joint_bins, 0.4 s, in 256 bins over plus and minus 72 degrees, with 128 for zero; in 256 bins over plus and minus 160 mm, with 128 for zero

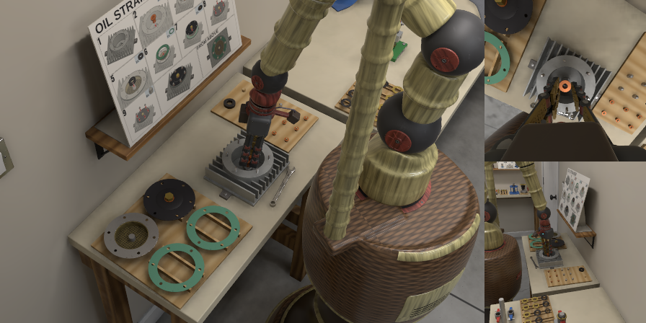R joints -31 -9 53 117 15 12 -41, 326 199 68, 7 10 -99, 84 -54 0, 26. Torso joints 261. Camera -601 755 1329, 56 -32 -77, -47 -88 3

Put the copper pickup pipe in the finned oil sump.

128 128 129 127 129 128 127 36 128
